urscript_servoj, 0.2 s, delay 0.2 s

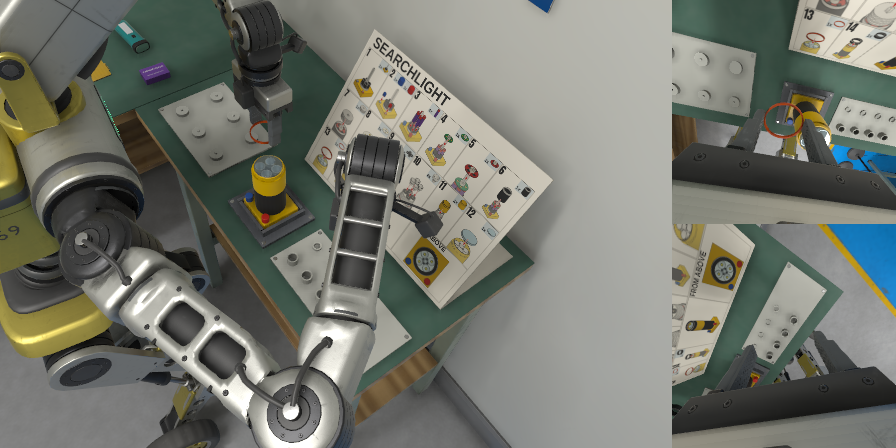R joints 110 72 -95 121 -78 99 -92, 353 -295 183, 0 0 -100, -62 -78 0, 80. L joints 108 20 -96 110 -74 85 -85, 351 18 163, 0 0 -100, 11 -99 0, 53. Torso joints 354. Base. Camera 89 -610 860, 32 46 -83, 87 -49 6
servoj([1.9126, 1.2576, -1.6545, 2.1161, -1.3559, 1.7205, -1.5971]) # right
rq_move(70) # right
servoj([1.8779, 0.3466, -1.6718, 1.9196, -1.2982, 1.4822, -1.4841]) # left
rq_move(133) # left
set_torso([0.354])
set_base([0.000, 0.000, 0.0000])

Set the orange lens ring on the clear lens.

servoj([1.9139, 1.2572, -1.6535, 2.1156, -1.3543, 1.7216, -1.5970]) # right
servoj([1.8924, 0.1511, -1.6375, 1.8300, -1.2654, 1.4742, -1.3768]) # left
rq_move(138) # left
set_base([0.000, 0.000, -0.0002])
